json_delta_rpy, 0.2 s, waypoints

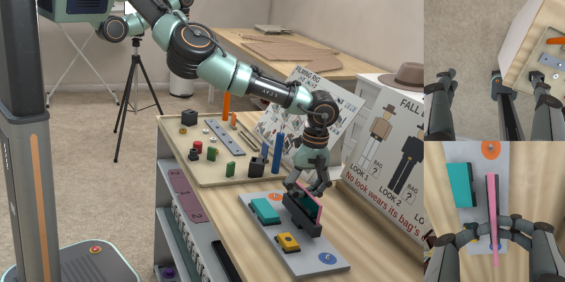R 351 -716 96, 2 1 -100, 95 -31 1, 3, tips 0 -11 129, 12 9 130, -12 9 130. L 567 183 218, 0 0 -100, 0 -100 0, 126, tips 0 75 145, 12 -74 147, -12 -74 147. Base. Camera -420 -1286 643, 57 71 -41, 80 -60 8

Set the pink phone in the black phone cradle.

{"right": {"position": {"x": -0.4, "y": -0.1, "z": -1.9}, "rotation": {"roll": -0.3, "pitch": 0.2, "yaw": -0.5}, "grip": 0.04, "thumb": {"thumb_x": 0.0, "thumb_y": -1.7, "thumb_z": 0.0}, "index": {"index_x": 0.0, "index_y": 1.5, "index_z": 0.0}, "middle": {"middle_x": 0.0, "middle_y": 1.5, "middle_z": 0.0}}, "left": {"position": {"x": 0.2, "y": -0.7, "z": 0.3}, "rotation": {"roll": 0.1, "pitch": 0.4, "yaw": 0.0}}, "base": {"forward": 0.0, "left": 0.3, "turn_left": 0.0}}
